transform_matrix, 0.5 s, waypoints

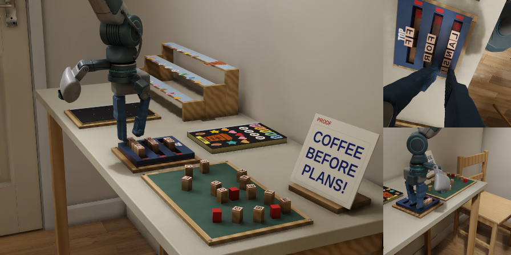R 635 224 38, 0 -1 -100, -94 33 0, 21. Camera -233 -922 502, 66 69 -30, 73 -69 0
matrix: -0.335 -0.942 0.002 0.635 -0.942 0.335 -0.006 0.224 0.005 -0.004 -1.000 0.038; gripper: 0.021

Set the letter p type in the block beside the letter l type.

matrix: -0.257 -0.966 -0.001 0.638 -0.966 0.257 0.000 0.165 0.000 0.001 -1.000 0.065
